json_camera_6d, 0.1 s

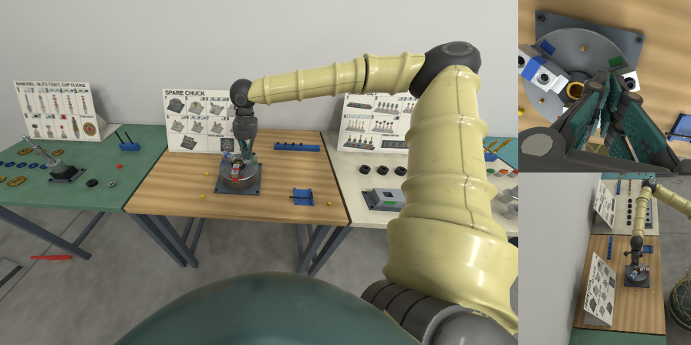R -48 -79 698, 0 71 71, 99 11 -11, 3. Base. Head -15 45. Camera 1426, 0 -71 -71
{"arm": {"position": [-0.048, -0.079, 0.698], "rotation": [0.160, -0.699, 0.697, 0.987, 0.115, -0.111], "gripper": 0.003}, "base": [0.000, 0.000, 0.000], "head": [-0.261, 0.785]}

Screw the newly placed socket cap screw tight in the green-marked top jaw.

{"arm": {"position": [-0.048, -0.079, 0.699], "rotation": [-0.031, -0.708, 0.705, 0.999, -0.026, 0.018], "gripper": 0.013}, "base": [0.000, 0.000, 0.000], "head": [-0.259, 0.784]}
